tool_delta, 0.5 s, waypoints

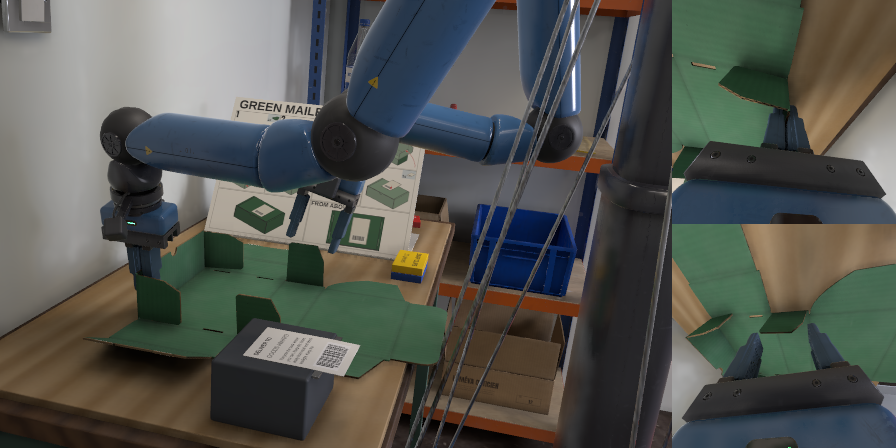R -14 338 1052, -27 96 -10, 94 24 -24, 64. L -250 375 906, 4 98 19, -97 -1 23, 7. Base. Camera 437, 2 28 96, 100 -7 0

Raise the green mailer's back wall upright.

R504506513527501495500 L502497508501500500493 B500500500
